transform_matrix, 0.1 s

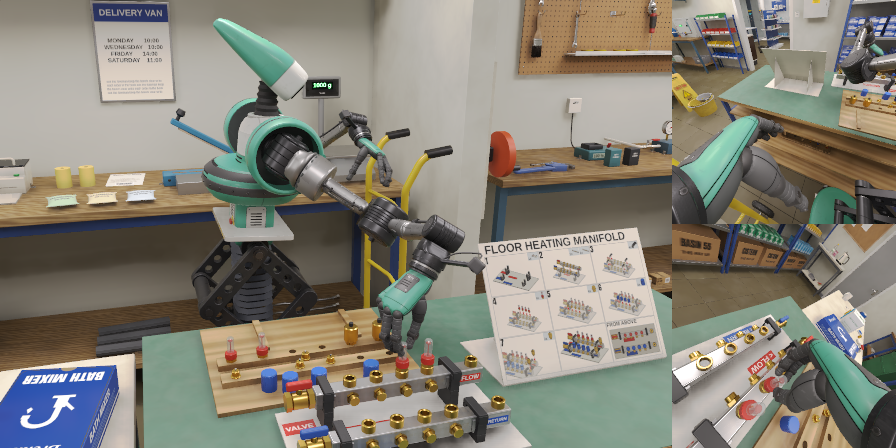R 124 -766 148, 1 1 -100, -94 -34 -1, 14, tips 14 32 125, 24 61 125, 6 60 126, -10 42 56, -22 42 51. L 336 22 263, -39 -37 -84, -66 75 -3, 96, tips 15 12 123, 21 -106 124, 4 -106 125, -13 -107 122, -28 -104 102. Base. Camera -312 -1709 724, 29 90 -31, 95 -30 1
right matrix: 0.336 -0.942 0.006 0.124 -0.942 -0.336 0.009 -0.766 -0.006 -0.008 -1.000 0.148; gripper: 0.014; thumb: 0.014 0.032 0.125; index: 0.024 0.061 0.125; middle: 0.006 0.060 0.126; ring: -0.010 0.042 0.056; little: -0.022 0.042 0.051
left matrix: -0.644 -0.661 -0.386 0.336 -0.545 0.750 -0.375 0.022 0.537 -0.031 -0.843 0.263; gripper: 0.096; thumb: 0.015 0.012 0.123; index: 0.021 -0.106 0.124; middle: 0.004 -0.106 0.125; ring: -0.013 -0.107 0.122; little: -0.028 -0.104 0.102
base: 0.000 0.000 0.000

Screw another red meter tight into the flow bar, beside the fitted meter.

right matrix: 0.730 -0.683 -0.004 0.122 -0.683 -0.730 0.004 -0.766 -0.005 0.000 -1.000 0.147; gripper: 0.022; thumb: 0.014 0.028 0.125; index: 0.024 0.065 0.125; middle: 0.006 0.066 0.125; ring: -0.010 0.040 0.060; little: -0.021 0.039 0.055
left matrix: -0.644 -0.661 -0.386 0.336 -0.545 0.750 -0.375 0.022 0.537 -0.032 -0.843 0.263
